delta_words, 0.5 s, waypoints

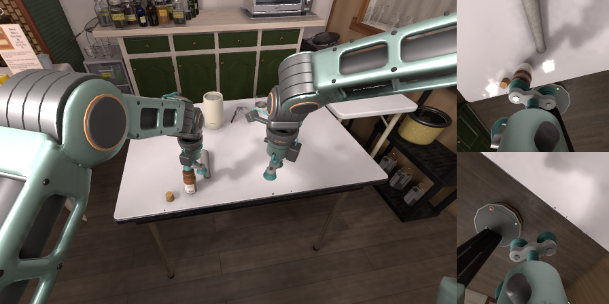R 115 422 378, -2 100 -2, 50 2 87, 40. L -106 523 472, 0 100 1, 94 0 -34, 0. Camera 641, 0 69 72, 100 0 0

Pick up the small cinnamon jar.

R right 0 tipaway 0 L left 1 down 14 near 4 ccw 1
